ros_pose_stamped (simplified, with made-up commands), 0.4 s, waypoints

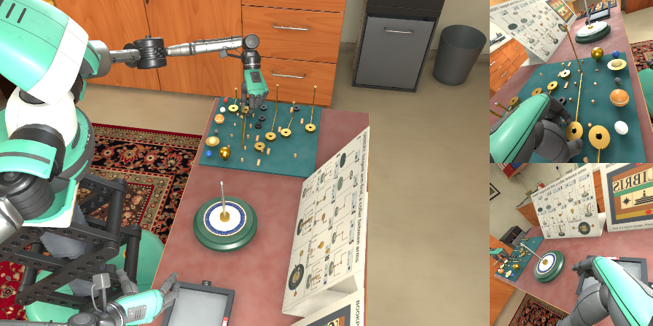R 296 -336 924, -8 88 -48, 96 -5 -27, 96, tips 15 -12 123, 21 106 124, 4 106 125, -13 107 122, -28 104 102. L 560 362 774, -24 -8 -97, -34 94 0, 14, tips 15 -26 124, 15 -66 125, 6 -44 71, -10 -40 62, -21 -40 56. Base. Camera 493 -870 1869, 3 67 -74, 100 -7 -2
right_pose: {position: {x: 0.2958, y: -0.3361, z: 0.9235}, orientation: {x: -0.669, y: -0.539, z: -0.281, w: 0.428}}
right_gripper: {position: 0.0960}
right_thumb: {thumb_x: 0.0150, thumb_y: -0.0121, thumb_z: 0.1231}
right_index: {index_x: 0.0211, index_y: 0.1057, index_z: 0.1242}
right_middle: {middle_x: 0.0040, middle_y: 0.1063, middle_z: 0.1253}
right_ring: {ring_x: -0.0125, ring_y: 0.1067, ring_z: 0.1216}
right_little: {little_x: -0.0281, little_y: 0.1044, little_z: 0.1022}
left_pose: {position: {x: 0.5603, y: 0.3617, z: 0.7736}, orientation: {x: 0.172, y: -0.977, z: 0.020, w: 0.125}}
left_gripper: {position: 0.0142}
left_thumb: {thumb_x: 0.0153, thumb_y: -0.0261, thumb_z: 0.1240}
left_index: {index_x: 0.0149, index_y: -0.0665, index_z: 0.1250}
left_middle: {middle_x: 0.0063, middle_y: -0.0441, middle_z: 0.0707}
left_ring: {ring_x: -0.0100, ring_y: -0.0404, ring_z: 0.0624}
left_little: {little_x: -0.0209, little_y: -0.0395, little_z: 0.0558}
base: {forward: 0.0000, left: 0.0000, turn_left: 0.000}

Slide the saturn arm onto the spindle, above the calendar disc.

right_pose: {position: {x: 0.2952, y: -0.3366, z: 0.9238}, orientation: {x: -0.670, y: -0.541, z: -0.281, w: 0.424}}
right_thumb: {thumb_x: 0.0149, thumb_y: -0.0120, thumb_z: 0.1231}
right_index: {index_x: 0.0211, index_y: 0.1056, index_z: 0.1243}
right_ring: {ring_x: -0.0126, ring_y: 0.1067, ring_z: 0.1216}
left_pose: {position: {x: 0.5590, y: 0.3520, z: 0.8008}, orientation: {x: 0.177, y: -0.976, z: 0.022, w: 0.126}}
left_gripper: {position: 0.0004}
left_thumb: {thumb_x: 0.0182, thumb_y: -0.0524, thumb_z: 0.1152}
left_index: {index_x: 0.0192, index_y: -0.0417, index_z: 0.1161}
left_middle: {middle_x: 0.0064, middle_y: -0.0441, middle_z: 0.0662}
left_ring: {ring_x: -0.0099, ring_y: -0.0409, ring_z: 0.0582}
left_little: {little_x: -0.0210, little_y: -0.0398, little_z: 0.0533}
base: {forward: 0.0001, left: 0.0003, turn_left: 0.000}
